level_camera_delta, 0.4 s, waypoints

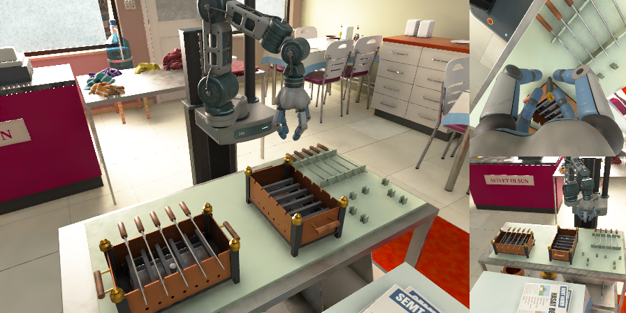R 173 433 933, 0 100 0, 44 0 -90, 36, tips 0 -27 157, 27 0 158, 0 27 157, -27 0 157. Base. Camera 623, -2 49 87, 100 3 0

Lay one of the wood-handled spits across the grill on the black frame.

R518517576500436500501t500500500i500500500m500500500r500500500 B500500500
